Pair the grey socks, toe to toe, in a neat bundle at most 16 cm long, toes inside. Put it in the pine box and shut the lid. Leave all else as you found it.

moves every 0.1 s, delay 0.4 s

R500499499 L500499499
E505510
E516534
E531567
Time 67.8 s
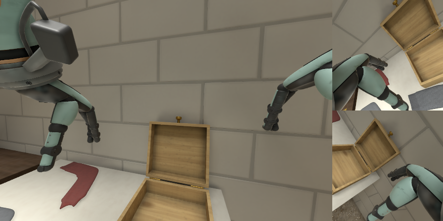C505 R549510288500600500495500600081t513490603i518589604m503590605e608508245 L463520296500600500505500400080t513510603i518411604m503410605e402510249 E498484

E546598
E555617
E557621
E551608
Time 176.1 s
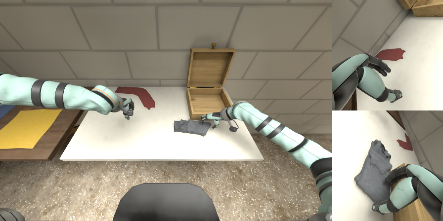C550 R562638340500600500416500554048t513509604i518570606m503569605e619588266 L458603335500600500491500400045t513489604i517432605m503431605e390530287 E500545

Rt500504500i500495500m500495500
R501504499t500504500i500494500m500495500
Rt500504500i500494500m500495500
Rt500504500i500494500m500495500
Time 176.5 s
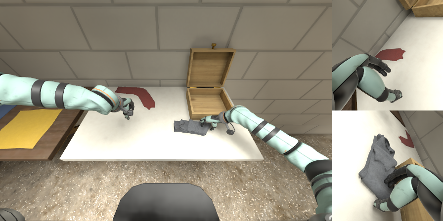C549 R562642340500600501416499555039t513514604i518566606m504565605e618590266 L458603335500600500491500400045t513489604i517432605m503431605e391530287 E500545

Ri500494500m500495500
Rt500504500i500494500m500495500
Ri500493500m500495500
Rt500504500i500493499m500495500
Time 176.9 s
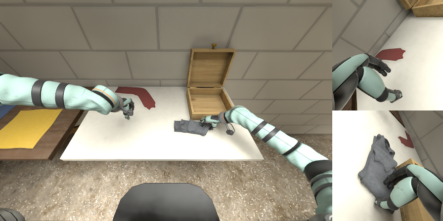C549 R562642341499600501416499555031t513518604i517562606m504561605e618590266 L458603335500600500491500400045t513489604i517432605m503431605e391530287 E500545

Rt499504500i500499499m500495500
Rt500504500m500495500
Rt500504500m500495500
Rt500505500m499500500
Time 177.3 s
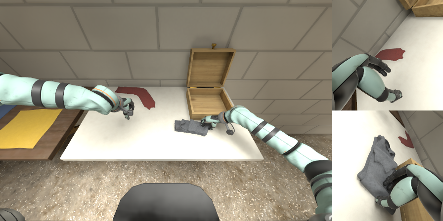C549 R562642341499600501416499555023t513521605i517558606m504556605e618590266 L458603335500600500491500400045t513489604i517432605m503431605e391530287 E500545

Rt500505500i500502501m500501500
Rt500505500
Rt500505500
Rt500505500
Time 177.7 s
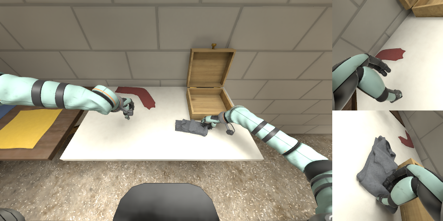C549 R562642341500600501416499555017t513525605i517557605m503553605e618590266 L458603335500600500491500400045t513489604i517432605m503431605e391530287 E500545

Rt500506499
Rt500506499
Rt500506499
Rt500505500
Rt500505500
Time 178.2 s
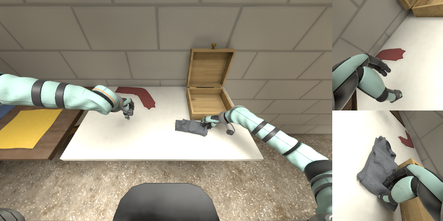C549 R562642341500600501416499555013t513530605i517558605m504554605e618590266 L458603335500600500491500400045t513489604i517432605m503431605e391530287 E500545

Rt500506499
Rt500507499i500499500
Rt502515494i500491498m500496499
Rt503525487i500484495m500492497
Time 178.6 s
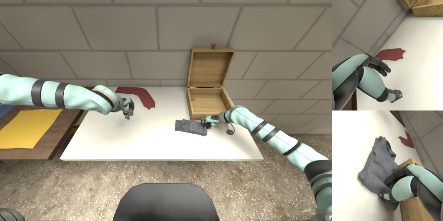C549 R562642341500600501416499555010t513534605i517558605m504554605e618590266 L458603335500600500491500400045t513489604i517432605m503431605e391530287 E500545

Rt504532483i500479493m500488496
R500499498
R495487498499498499500
R489475499500496500500
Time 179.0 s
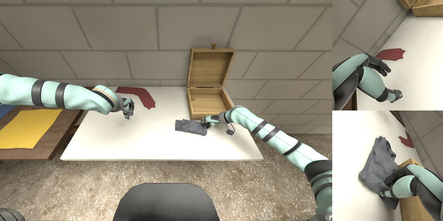C549 R562642341500600501416499555004t513539604i517556605m504554605e618590266 L458603335500600500491500400045t513489604i517432605m503431605e391530287 E500545

R485468500500495500500i498481493m501487495
R483467499500494500500t503529484
R479468500500492500500
R475471500500491500500
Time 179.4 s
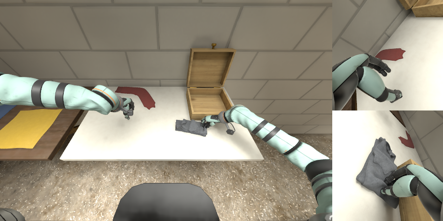C550 R560639340500600500415500553001t513541604i519554605m503555606e618588268 L457603335500600500491500400045t513489604i517432605m503431605e390530287 E500545

R472476501500489500500t503530483m501486494
R469483501500488500500
R466494501499487500500
R466504501500487501500
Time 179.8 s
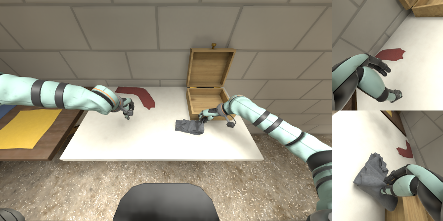C550 R552625340500600501410500544001t514541604i520554605m503555606e617583275 L458603335500600500491500400045t513489604i517432605m503431605e390530287 E500545

R471511501500488501500
R476516500500490500500
R480519500500492500500
R483520500501494500500
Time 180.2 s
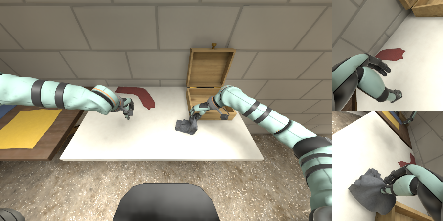C550 R538621341500600500403500526000t515541604i521554605m505554606e608583284 L458603335500600500491500400045t513489604i517432605m503431605e391530287 E500545

R485521500501494500500
R487519500500495500500
R493510499
hold
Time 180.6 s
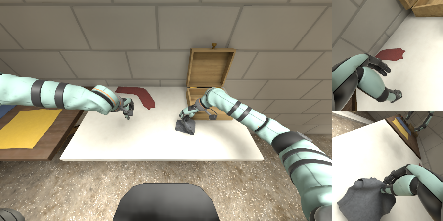C550 R528629342500600500401500512000t515541604i521554605m505554606e599588288 L458603335500600500491500400045t513489604i517432605m503431605e391530287 E500545

hold
hold
R500498499
Re497503499
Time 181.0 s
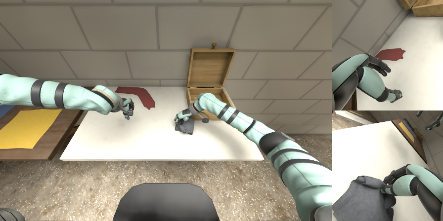C550 R523636342500600500400500506000t515541604i521554605m505554606e595591289 L458603335500600500491500400045t513489604i517432605m503431605e391530287 E500545

hold
hold
hold
hold
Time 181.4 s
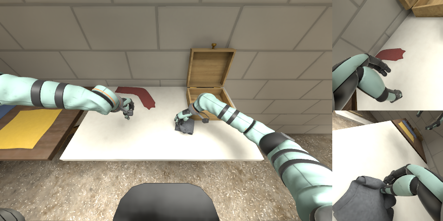C550 R523635342500600500400500507000t515541604i521554605m505554606e595591289 L458603335500600500491500400045t513489604i517432605m503431605e391530287 E500545

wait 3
R500498499
R500494499t500517492i497489497m499495498
R497484500t497484503i498512503m499515502
R495475500500502500500t497455501i499531500m499530501
R496475499500508500500t498447498i498533498m500535499
R498482499500516500500t500458496i499526496
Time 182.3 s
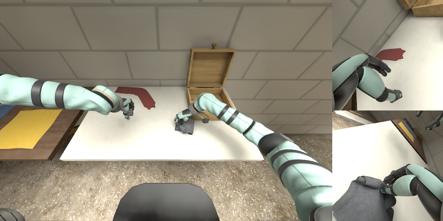C550 R523635342500600500400500507000t515541604i521554605m505554606e595591289 L458603335500600500491500400045t513489604i517432605m503431605e391530287 E500545

R502490498500524500500t500480496i499511497m500512498
R505496498500529500500m500503499
R505498498501531500500e508506490
R505498498500531501500e504508491
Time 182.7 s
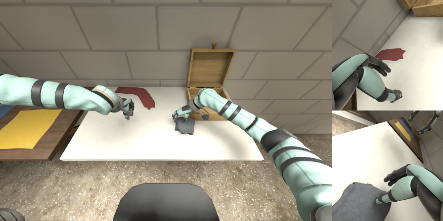C550 R522626342500600500401500515069t512501606i518582606m504583607e597587290 L458603335500600500491500400045t513489604i517432605m503431605e391530287 E500545

R504498499500531501500e501508493
R504498499500532500500e497509496
R504498498500532500500
R505498498500532500500
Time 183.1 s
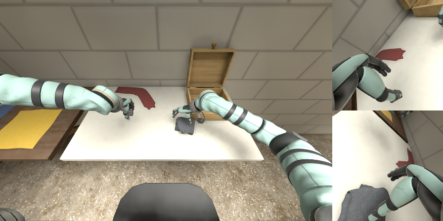C550 R523625342501600501417500556081t512490603i518589604m504589605e601589286 L458603335500600500491500400045t513489604i517432605m503431605e390530287 E500545

R505498498500532500500
R504498498500531500500
R504499498500531500500
R504499498500530499500
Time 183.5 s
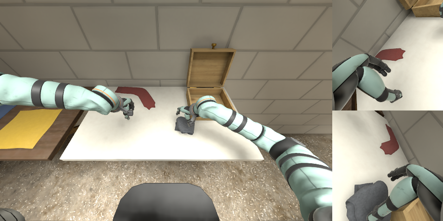C550 R525624342500600500453500588081t512489603i518589604m504589605e600593284 L458603335500600500491500400045t513489604i517432605m503431605e391530287 E500545

R503498498500518499500
R501498498500506500500
R500499499
hold
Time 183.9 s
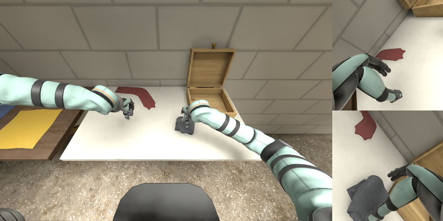C550 R527624341500600500499500600081t512489603i518589604m504589605e592598285 L458603335500600500491500400045t513489604i517432605m503431605e391530287 E500545

hold
hold
hold
hold
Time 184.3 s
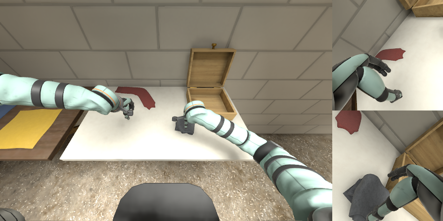C550 R528624341500600500510500600081t512489603i518589604m504589605e591599285 L458603335500600500491500400045t513489604i517432605m503431605e391530287 E500545

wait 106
Ri500501500
Rt500496499i500506498m500503499
Rt500488494i500513493m500510495
Rt499484490i500516490m500513492
Rt499484488i500515489m500518487
Rt499489491i500512491
Rt499494494i500507493m500509493
Rt501497497i500506494
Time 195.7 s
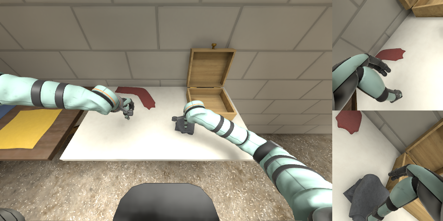C550 R528624341500600500509500600081t512483600i518596601m504595603e591599285 L458603335500600500491500400045t513489604i517432605m503431605e391530287 E500545

Ri500505494
Ri500502497
Ri500500499
hold
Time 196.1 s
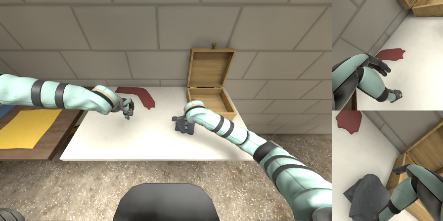C550 R528624341500600500509500600081t511470590i518608594m503610592e591599285 L458603335500600500491500400045t513489604i517432605m503431605e391530287 E500545

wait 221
R503516501t500501501i500498501m500499501
R504533504t500503504i500499501
R504534503t500505503i500496502m500497501
R502530500t500501501i500499501m500498502
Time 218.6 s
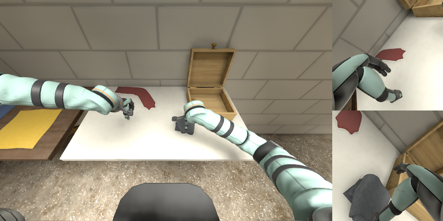C550 R528624341500600500509500600081t512469589i518610590m503611591e591599285 L458603335500600500491500400045t513489604i517432605m503431605e391530287 E500545

R501526499t500503501i500498501m500499500
R500523499t500509506i500494504m500496502
R500513499t500501501i500498502m500497502
R500503499t500504503i500497502m500497502
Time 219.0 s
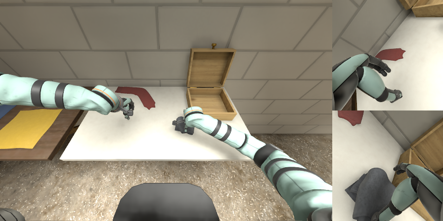C550 R529637343500600500509500600081t512472592i518608591m503609592e591602281 L458603335500600500491500400045t513489604i517432605m503431605e391530287 E500545

Rt500496498i500501500m500500501
Rt500501500i500498501m500499500
Rt500507503i500494503m500497501
Rt500511506i500492504m500496502
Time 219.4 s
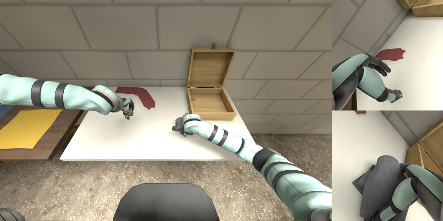C550 R529645343500600500509500600081t513476595i518604594m504606594e591604280 L458603335500600500491500400045t513489604i517432605m503431605e391530287 E500545

R501499499t500508505i500494503
R502499500
Rt500499499i500501500
Rt500493496i500505498m500502500
R500499499i500505499m500501501
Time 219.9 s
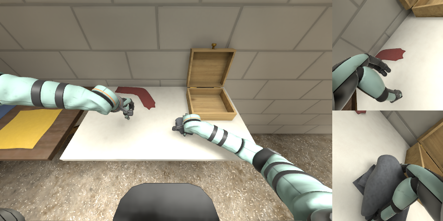C550 R529645343500600500509500600081t513482598i518598597m504602596e591604280 L458603335500600500491500400045t513489604i517432605m503431605e391530287 E500545

Ri500503499
Rt500498499
hold
hold
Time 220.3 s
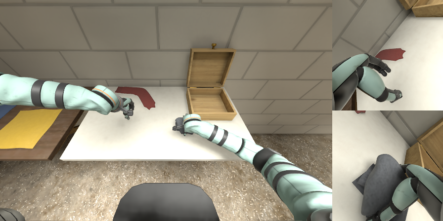C550 R529645343500600500509500600081t513480597i518600597m504602596e591604280 L458603335500600500491500400045t513489604i517432605m503431605e391530287 E500545

hold
R501497499t500502501i500498501m500499500
R500496499t500510504i500493503m500496501
R500496499t501520508i500487506m500492503
R500496499t501527508i500483506m500490503
R501496499t501524506i500485505m500491503
Rt501518503i500489503m500493502
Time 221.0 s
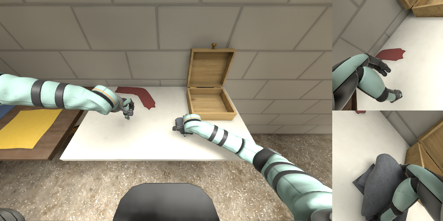C550 R529645343500600500509500600081t513477596i518601597m504602597e591604280 L458603335500600500491500400045t513489604i517432605m503431605e391530287 E500545

Rt500517501i500486504m500490504
Rt500517500i500488503m500490504
R500500500t500518500i499487503m500489504
Rt501522497i499483500m500482501
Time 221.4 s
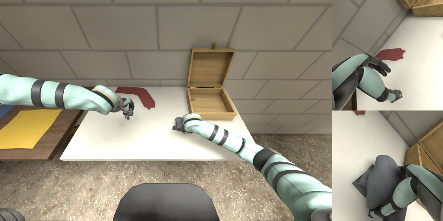C550 R529644343500600500509500600073t514502604i518584603m504592601e591603280 L458603335500600500491500400045t513489604i517432605m503431605e391530287 E500545

Rt501519495i500481497m500484499
Rt502520491i500476494m500481497
Rt501518492i500477493m500481497
Rt500505498i500489498m500488500
